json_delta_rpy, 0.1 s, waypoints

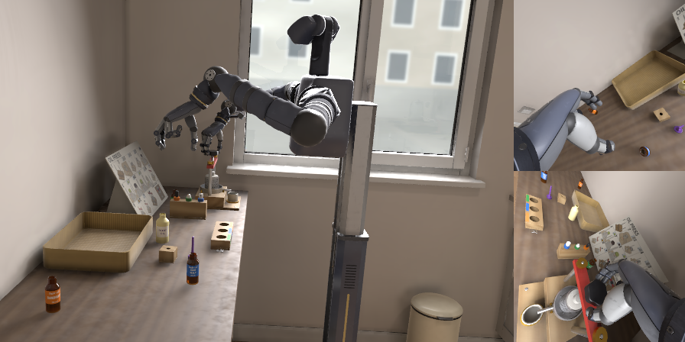R 441 -460 242, 0 -1 -100, 69 72 0, 57, tips 15 11 124, 24 82 125, 6 83 126, -10 40 66, -21 39 60. L 489 371 413, 0 0 -100, -100 0 0, 73, tips 15 -3 125, 24 -91 126, 7 -91 125, -10 -40 66, -22 -39 59. Base. Camera 298 1838 682, -3 -98 -22, -100 1 6

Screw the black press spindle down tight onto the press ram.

{"right": {"position": {"x": 0.6, "y": 0.5, "z": -0.3}, "rotation": {"roll": -0.1, "pitch": 0.1, "yaw": 38.0}, "thumb": {"thumb_x": 0.1, "thumb_y": 0.1, "thumb_z": 0.0}, "index": {"index_x": 0.0, "index_y": 0.2, "index_z": 0.0}, "middle": {"middle_x": 0.0, "middle_y": 0.2, "middle_z": 0.0}, "ring": {"ring_x": -0.1, "ring_y": 0.7, "ring_z": -1.0}, "little": {"little_x": 0.2, "little_y": -0.1, "little_z": 0.1}}, "left": {"position": {"x": 0.3, "y": 0.5, "z": -0.6}, "rotation": {"roll": -0.2, "pitch": -0.2, "yaw": -0.3}, "grip": 0.77, "thumb": {"thumb_x": 0.1, "thumb_y": 0.6, "thumb_z": 0.0}, "index": {"index_x": 0.0, "index_y": -0.2, "index_z": 0.0}, "middle": {"middle_x": 0.0, "middle_y": -0.2, "middle_z": 0.0}, "ring": {"ring_x": -0.1, "ring_y": 0.0, "ring_z": -0.3}, "little": {"little_x": 0.2, "little_y": 0.0, "little_z": 0.0}}, "base": {"forward": 0.1, "left": 0.0, "turn_left": 0.0}}
